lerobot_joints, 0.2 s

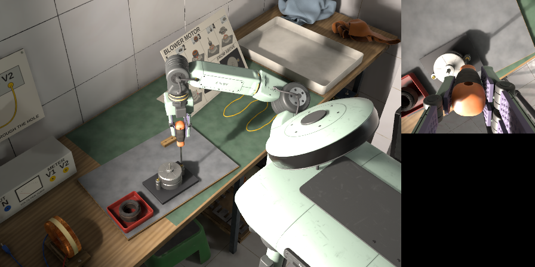R joints 60 119 -63 103 -56 107 85, 628 10 1098, 3 -3 -100, -49 -87 1, 31. Torso joints 613. Base. Camera -247 676 2148, 54 -47 -70, -65 -76 0
{"j1.pos": 59.7, "j2.pos": 119.4, "j3.pos": -62.6, "j4.pos": 103.1, "j5.pos": -56.4, "j6.pos": 106.6, "j7.pos": 84.9, "grip.pos": 26, "t1.pos": 612.9, "forward.pos": 0.0, "left.pos": 0.0, "turn_left.pos": 0.0}

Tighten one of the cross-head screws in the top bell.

{"j1.pos": 59.5, "j2.pos": 120.9, "j3.pos": -64.4, "j4.pos": 102.4, "j5.pos": -55.3, "j6.pos": 106.3, "j7.pos": 114.6, "grip.pos": 0, "t1.pos": 612.1, "forward.pos": 0.0, "left.pos": 0.0, "turn_left.pos": 0.0}
